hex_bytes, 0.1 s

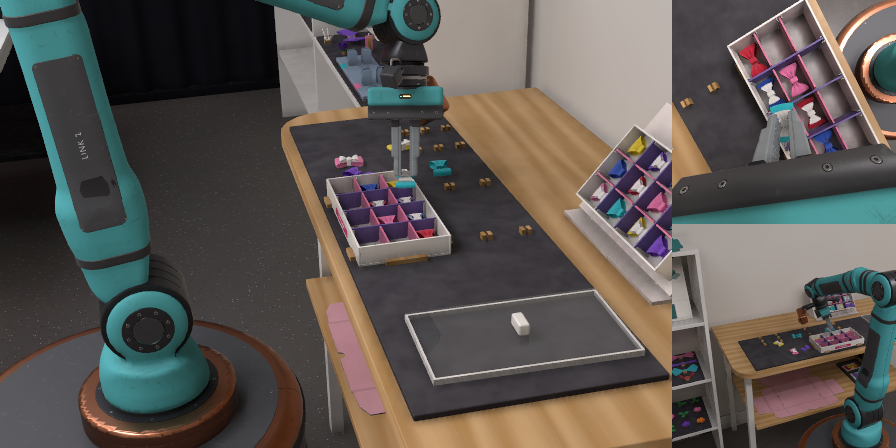R 77 570 1316, -4 93 -37, -100 -1 8, 12. Camera 658, -2 45 89, 100 5 0

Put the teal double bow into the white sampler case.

8FF83A878840801753E88
